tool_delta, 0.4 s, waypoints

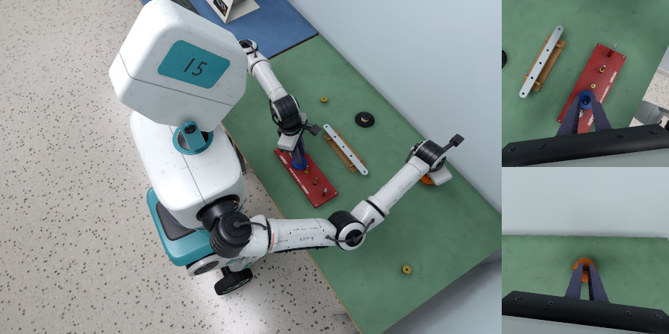R 536 1008 443, 44 88 18, 38 0 -93, 14. L 105 993 510, 22 97 -10, -40 0 -92, 26. Base. Camera 1056, -6 90 43, 100 7 0

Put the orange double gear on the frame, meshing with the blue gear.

R464470438509500484486 L537456459503503491538 B500500500
